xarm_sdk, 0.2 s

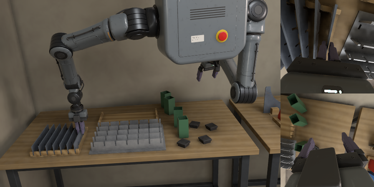R 408 -210 252, 43 4 -90, 15 -99 2, 94. L 352 552 50, 1 1 -100, -19 -98 -1, 13. Base. Camera -1050 414 742, 93 -14 -34, -18 -98 -8
right.set_servo_cartesian([407.5, -209.5, 252.0, 178.5, -25.8, 9.0])
right.set_gripper_position(850)
left.set_servo_cartesian([351.6, 552.4, 50.5, -179.5, -0.3, -10.8])
left.set_gripper_position(114)
base.move(0.0, 0.0, 0.0)

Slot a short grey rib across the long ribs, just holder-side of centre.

right.set_servo_cartesian([407.5, -209.5, 251.9, 178.5, -25.8, 9.0])
left.set_servo_cartesian([351.8, 552.3, 50.8, -179.5, -0.3, -10.8])
left.set_gripper_position(0)
base.move(0.0, -0.1, 0.0)
